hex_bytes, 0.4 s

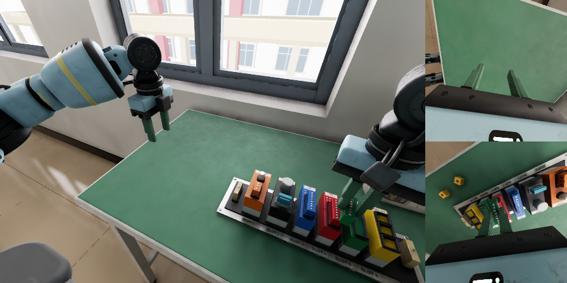R 249 288 192, -1 100 -1, -80 0 60, 14. L -153 291 436, 0 100 1, 43 -1 90, 53. Base. Camera 439, 0 60 80, 100 0 0

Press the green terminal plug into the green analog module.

6F068A8BF7FB8065BFFFF800800800800800800850800800800
